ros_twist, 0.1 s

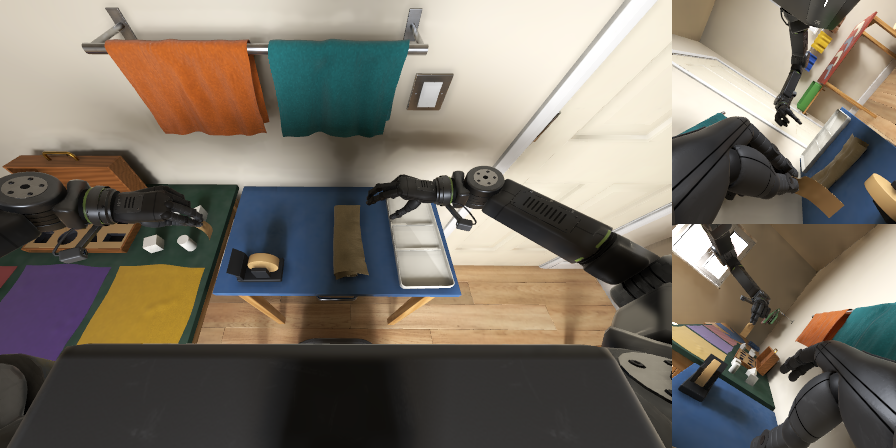R 430 -109 1012, 0 65 -76, 12 75 65, 69, tips 13 -1 105, 20 81 106, 5 80 105, -8 34 56, -18 33 50. L 358 279 1061, 26 -45 -85, 1 88 -47, 0, tips 10 -33 105, 16 -41 105, 5 -40 106, -9 -36 47, -18 -35 43. Base. Head 0 58. Camera 121 1 1437, 53 0 -85, 0 -100 0

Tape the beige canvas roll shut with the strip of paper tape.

right_twist: {linear: {x: 0.013, y: 0.032, z: -0.063}, angular: {x: -0.35, y: 0.31, z: -0.44}}
right_gripper: {position: 0.076}
right_thumb: {thumb_x: 0.000, thumb_y: 0.000, thumb_z: 0.000}
right_index: {index_x: 0.000, index_y: 0.000, index_z: 0.000}
right_middle: {middle_x: 0.000, middle_y: 0.000, middle_z: 0.000}
right_ring: {ring_x: 0.000, ring_y: 0.000, ring_z: 0.000}
right_little: {little_x: 0.000, little_y: 0.000, little_z: 0.000}
left_twist: {linear: {x: 0.038, y: -0.034, z: -0.028}, angular: {x: -0.07, y: -0.02, z: 0.00}}
left_gripper: {position: 0.000}
left_thumb: {thumb_x: 0.000, thumb_y: 0.000, thumb_z: 0.000}
left_index: {index_x: 0.000, index_y: 0.000, index_z: 0.000}
left_middle: {middle_x: 0.000, middle_y: 0.000, middle_z: 0.000}
left_ring: {ring_x: 0.000, ring_y: 0.000, ring_z: 0.000}
left_little: {little_x: 0.000, little_y: 0.000, little_z: 0.000}
cmd_vel: {linear: {x: 0.000, y: 0.000}, angular: {z: 0.00}}
head: {pan: 0.00, tilt: 0.00}
